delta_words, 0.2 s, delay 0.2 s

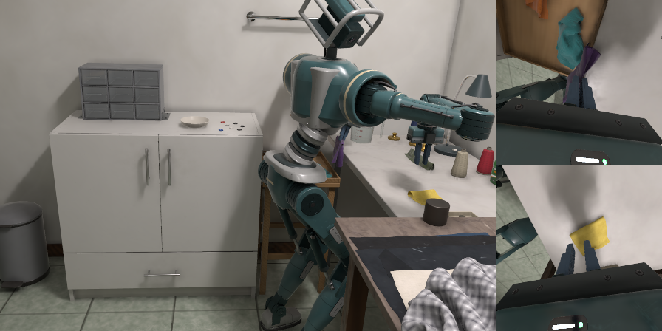R 633 525 1517, 0 100 0, 100 0 7, 19. L 458 605 2023, -24 97 -2, 96 25 10, 3. Base. Camera 1416, 1 35 94, 100 -4 0

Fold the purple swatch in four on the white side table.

R right 0 L right 19 down 4 away 1 tipleft 4 open 1 B500500500
